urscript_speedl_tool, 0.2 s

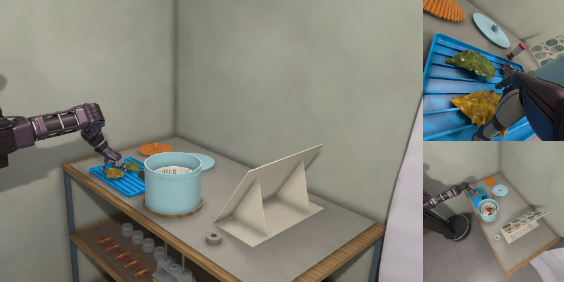R -403 801 1763, -2 100 0, 100 2 5, 61, tips 12 -11 103, 13 89 104, 5 37 63, -8 34 55, -18 33 50. Base. Camera 835, 1 34 94, 100 -4 0

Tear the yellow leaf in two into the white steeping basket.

speedl(in_tool([0.002, 0.001, 0.007, 0.00, 0.00, 0.00]), a=5)
rq_move(63)
set_thumb([0.000, 0.000, 0.000])
set_index([0.000, 0.000, 0.000])
set_middle([0.000, 0.000, 0.000])
set_ring([0.000, 0.000, 0.000])
set_little([0.000, 0.000, 0.000])
set_base([0.000, 0.000, 0.00])
